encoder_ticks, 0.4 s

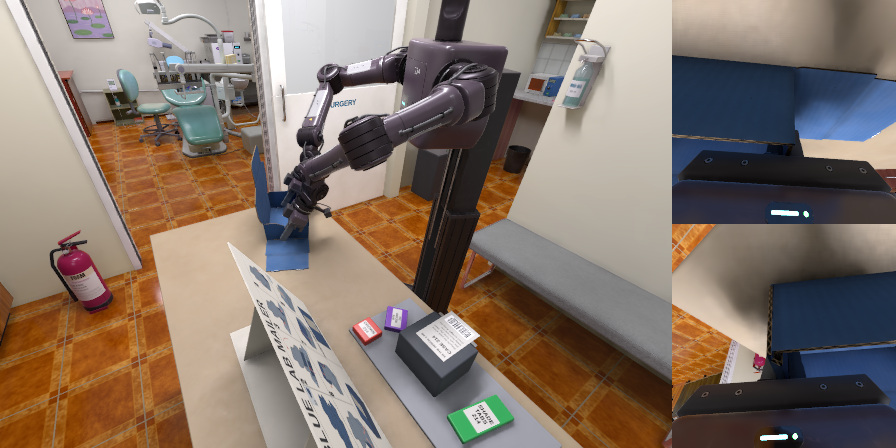R joints 78 31 -117 94 -39 -40 144, 537 -118 27, 52 0 -85, 1 100 0, 9. L joints 77 26 -117 91 -40 -39 146, 536 91 18, 52 0 -86, 0 100 0, 2. Torso joints 854. Base. Camera 479 922 635, -12 -81 -57, -99 13 2
2935,2397,716,3115,1603,1598,3691,9,2924,2342,714,3080,1593,1601,3713,2,854,0,0,2048

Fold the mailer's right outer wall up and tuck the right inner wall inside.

2920,2387,705,3092,1635,1594,3673,9,2919,2338,709,3067,1602,1612,3704,0,853,0,0,2048
